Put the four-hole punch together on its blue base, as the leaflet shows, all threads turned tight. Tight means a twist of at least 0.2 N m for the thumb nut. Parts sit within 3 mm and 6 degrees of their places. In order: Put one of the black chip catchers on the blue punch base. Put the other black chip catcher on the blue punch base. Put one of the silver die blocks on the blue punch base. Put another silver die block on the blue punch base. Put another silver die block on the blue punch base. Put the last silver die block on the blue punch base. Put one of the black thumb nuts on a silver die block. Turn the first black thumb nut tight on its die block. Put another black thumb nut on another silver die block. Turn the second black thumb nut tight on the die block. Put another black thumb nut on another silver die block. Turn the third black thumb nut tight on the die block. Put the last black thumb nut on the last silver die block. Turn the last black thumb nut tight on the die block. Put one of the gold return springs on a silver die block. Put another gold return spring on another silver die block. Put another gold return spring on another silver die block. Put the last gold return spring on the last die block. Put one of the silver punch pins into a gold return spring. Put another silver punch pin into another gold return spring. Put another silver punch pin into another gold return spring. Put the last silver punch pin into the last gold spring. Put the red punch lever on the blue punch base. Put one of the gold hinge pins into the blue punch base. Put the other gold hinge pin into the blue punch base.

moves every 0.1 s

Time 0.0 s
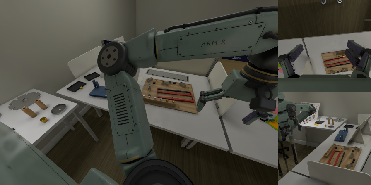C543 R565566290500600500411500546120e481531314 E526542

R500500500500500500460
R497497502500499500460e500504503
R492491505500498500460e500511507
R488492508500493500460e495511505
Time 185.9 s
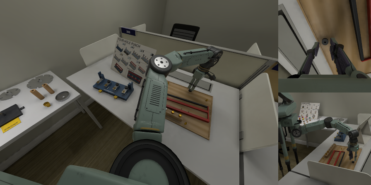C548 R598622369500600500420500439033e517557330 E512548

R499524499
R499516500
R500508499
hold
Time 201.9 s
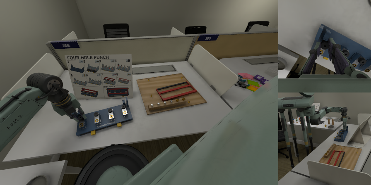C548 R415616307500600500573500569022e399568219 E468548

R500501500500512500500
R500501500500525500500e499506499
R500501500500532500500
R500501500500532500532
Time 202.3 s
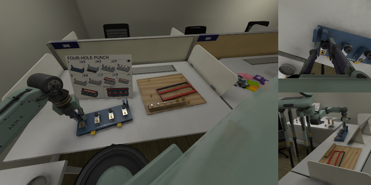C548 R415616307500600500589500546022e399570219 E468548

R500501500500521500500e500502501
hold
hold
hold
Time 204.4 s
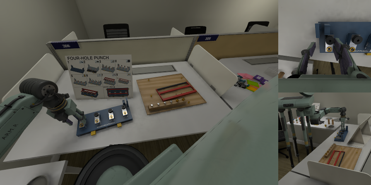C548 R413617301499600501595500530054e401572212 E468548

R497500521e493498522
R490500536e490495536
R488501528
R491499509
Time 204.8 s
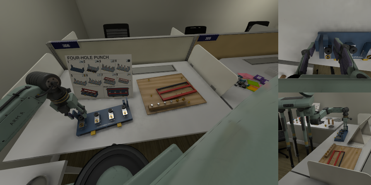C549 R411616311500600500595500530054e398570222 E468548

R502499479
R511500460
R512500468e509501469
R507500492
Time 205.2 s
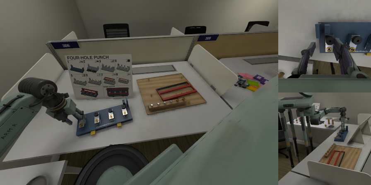C548 R413616301500600501595500530054e401572213 E468548

R498500520499500500500
R490500535
R488500528
R491500509
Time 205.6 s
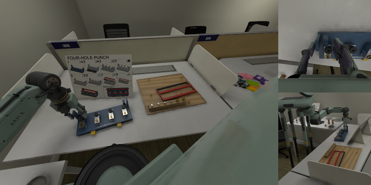C549 R411617311500600500595500530054e398571222 E468548

R502500480e505500479
R511500461e511501460
R512499468
R507500490
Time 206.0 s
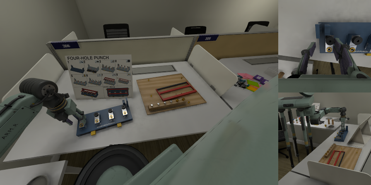C548 R413617301500600501595500530054e401572213 E468548

R497499520
R490500535
R489500528
R491500510e498498507
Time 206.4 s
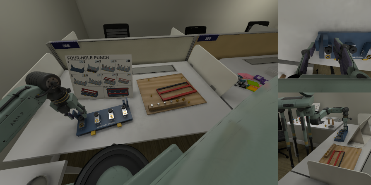C549 R411617311500600500595500530054e398571222 E468548

R502500480e505500479
R511500461e511501460
R512500467
R507500491
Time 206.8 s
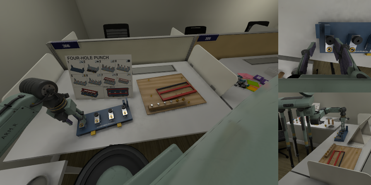C548 R413617301500600501595500530054e401571213 E468548

R498499520
R490500536
R488500529
R491500509
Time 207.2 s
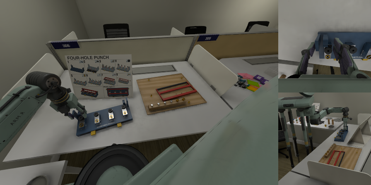C549 R411617311500600500595500530054e398571222 E468548

R501500479e506498478
R511500460
R512500468
R507499492
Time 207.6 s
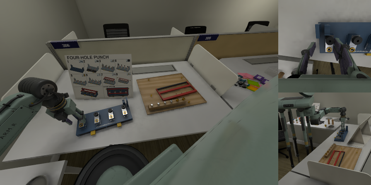C548 R413616301500600501595500530054e401571212 E468548

R498500520
R490501535
R488500528e493496527
R491500509e499495507
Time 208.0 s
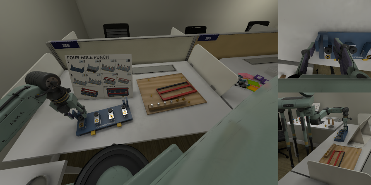C549 R411616311500600500595500530054e398570222 E468548

R502499480
R511500461
R512500467
R508500488
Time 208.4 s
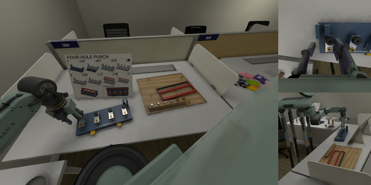C548 R413616301500600501595500530054e401571213 E468548

R504500500
hold
hold
hold
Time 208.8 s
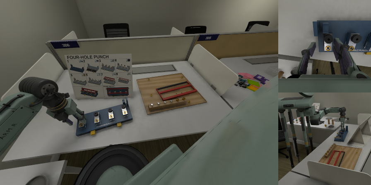C548 R414616301500600500595500530054e401571213 E468548

R494500520e494496518
R488500536e490495535
R488500530e493494530
R491500509
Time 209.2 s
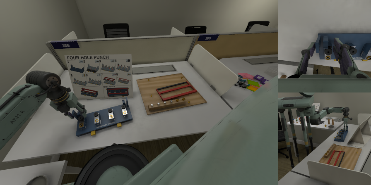C549 R411616311500600500595500530054e398569222 E468548

R501499479
R511500461
R512500467
R507500492
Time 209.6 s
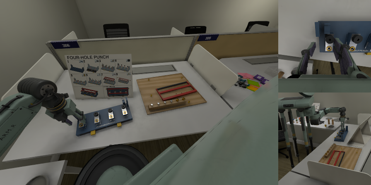C548 R414616301499600501595500530054e401571213 E468548

R498500520e494492521
R490500536
R488500529
R491501509
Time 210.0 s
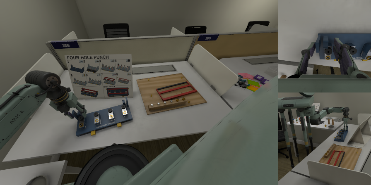C549 R411616311500600500595500530054e398570222 E468548

R501500480
R511499461e511502461
R512499467
R507499490
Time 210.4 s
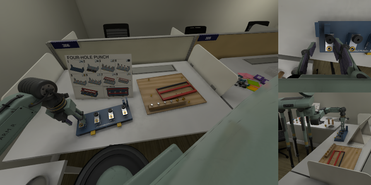C548 R414616301499600501595500530054e401570213 E468548

R498500520
R490501536
R488500529
R491500509
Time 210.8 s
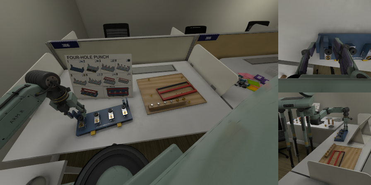C549 R410616311500600500595500530054e398570223 E468548

R502500479e506498478
R511500461
R512499467
R508499491
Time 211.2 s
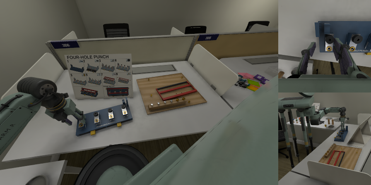C548 R414615301499600501595500530054e401570213 E468548

R498500520
R490501536
R488500528e493495527
R491500509
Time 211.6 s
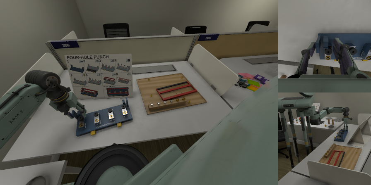C549 R411616311500600500595500530054e398570222 E468548

R502499479
R511500461
R512500467
R507500492e502498493
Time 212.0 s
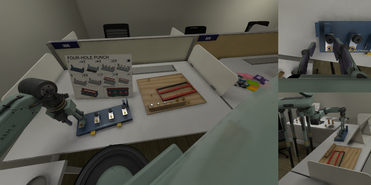C548 R414616301499600501595500530054e401572213 E468548

R498500520e494494520
R490500536e490494535
R488500529e493496529
R491499509
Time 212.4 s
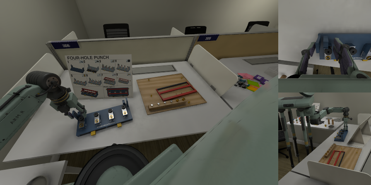C549 R411617311500600500595500530054e398570222 E468548

R502500479
R511499461
R512500469
R507499492
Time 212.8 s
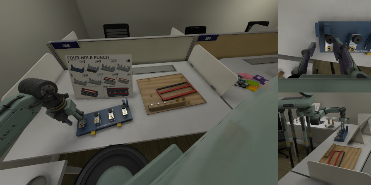C548 R414616301499600501595500530054e401572213 E468548

R498500520e494493520
R490500535
R488500529
R491500508
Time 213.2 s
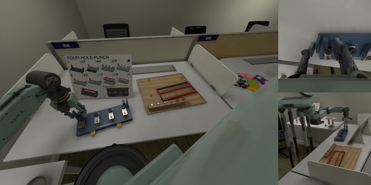C549 R411617311500600500595500530054e398570222 E468548

R502500479
R511500460e511504461
R512500468e509502469
R507499492e502498494
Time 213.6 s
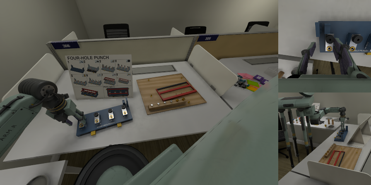C548 R414617301499600501595500530054e401572212 E468548

R498500520e494494522
R490501536
R488500529
R492500509
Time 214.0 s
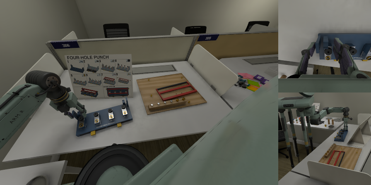C549 R410616311500600500595500530054e398569222 E468548

R502500479
R511500460e511503460
R512500468
R509499489
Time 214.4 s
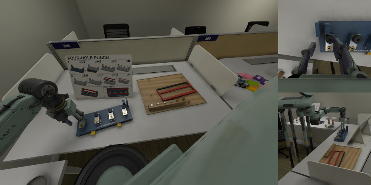C548 R414617301499600501595500530054e401571213 E468548

hold
hold
hold
R497500509
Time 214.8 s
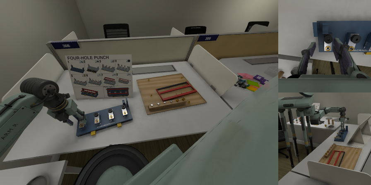C548 R414616301500600500595500530054e401571213 E468548

R495501518500499500478
R500501517500495500500
R507500509500490500500
R507499503500486500500e500493504
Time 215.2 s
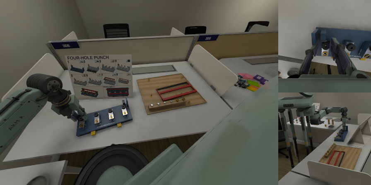C548 R415617307500600500592500539035e399570219 E468548

R504500501500484500500
R501500500500483500500
R500500500501483500500
R500500500501484500500
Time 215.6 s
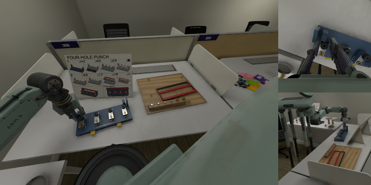C548 R416616307500600500580500560032e399567219 E468548

R500500500500485500500
R500500500500490500500
hold
hold
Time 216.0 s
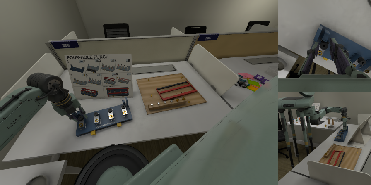C548 R416616307500600501573500569032e399567219 E468548

R500500500500500500482
hold
hold
R500500500
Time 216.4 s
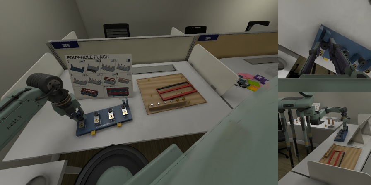C548 R415616307499600500572500569024e399567218 E468548

hold
hold
R501500501500501500500
R501500501500507500500e500497502
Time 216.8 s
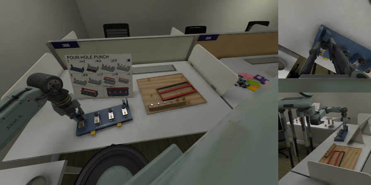C548 R415616307499600500573501568023e399567218 E468548

R501500501500513500500
R501500501500516499500
R501500502500516499500
R500500502501516500500
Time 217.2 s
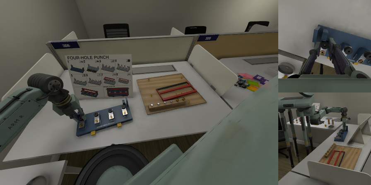C548 R415616306500600499586501552022e399568219 E468548

R500500502501517500500
R501500502501517500500e500501501
R501500502500516500500
R501500502501511500500
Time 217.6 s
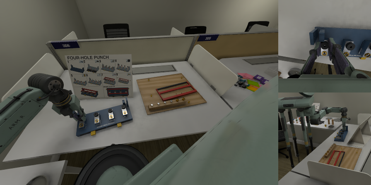C548 R415616307499600500595501532022e399569219 E468548

hold
hold
R500500501500509500500
R500500501500515500500
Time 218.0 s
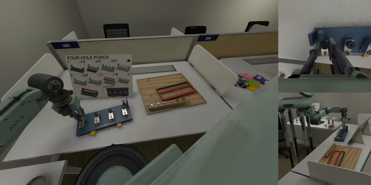C548 R415616307500600500597500524022e399570219 E468548

R500500501500512500500
hold
hold
R500500501500502500510
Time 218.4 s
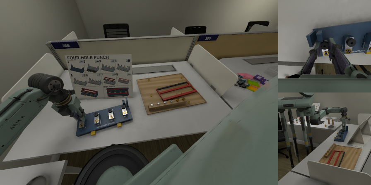C548 R415616307500600500598500517022e399571219 E468548

R500500501500501500508
hold
hold
R500500499500499500500
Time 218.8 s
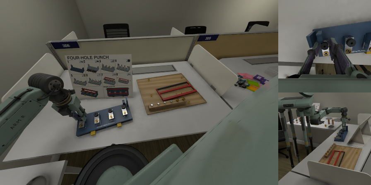C548 R415616307500600500599500517030e399571220 E468548

R500500500500492500500
R500500500500485500500
R500500500500481500500e501493499
R500500500500479500500
